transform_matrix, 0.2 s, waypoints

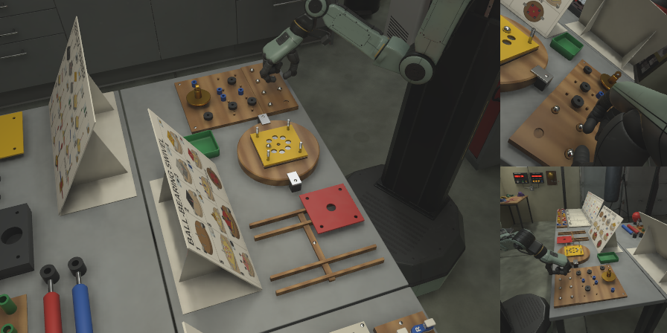R 274 -409 48, 1 1 -100, 87 -49 0, 11, tips 22 35 129, 24 77 131, 8 53 89, -13 48 79. Base. Camera 1275 382 1071, -49 -45 -75, -67 75 -2
matrix: 0.490 0.872 0.008 0.274 0.872 -0.490 0.006 -0.409 0.009 0.004 -1.000 0.048; gripper: 0.011; thumb: 0.022 0.035 0.129; index: 0.024 0.077 0.131; middle: 0.008 0.053 0.089; ring: -0.013 0.048 0.079
base: 0.000 0.000 0.000

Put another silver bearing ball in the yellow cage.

matrix: 0.496 0.868 0.000 0.270 0.868 -0.496 -0.002 -0.412 -0.002 0.001 -1.000 0.027; index: 0.024 0.078 0.130; middle: 0.008 0.053 0.090
